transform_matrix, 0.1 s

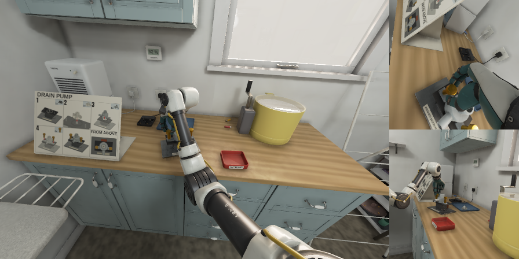R 645 -251 127, 0 0 -100, 96 29 0, 29, tips 15 25 124, 24 69 125, 6 68 125, -10 40 61, -21 40 56. Base. Head -32 28. Camera 121 -52 504, 69 -46 -55, -53 -85 5
matrix: -0.287 0.958 0.001 0.645 0.958 0.287 0.003 -0.251 0.003 0.002 -1.000 0.127; gripper: 0.029; thumb: 0.015 0.025 0.124; index: 0.024 0.069 0.125; middle: 0.006 0.068 0.125; ring: -0.010 0.040 0.061; little: -0.021 0.040 0.056
base: 0.000 0.000 0.000
head: -0.557 0.494

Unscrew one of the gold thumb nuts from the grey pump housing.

matrix: 0.261 0.965 0.002 0.646 0.965 -0.261 0.003 -0.251 0.003 0.001 -1.000 0.127; thumb: 0.015 0.027 0.124; index: 0.024 0.067 0.125; middle: 0.006 0.066 0.125; ring: -0.010 0.040 0.065; little: -0.021 0.039 0.059
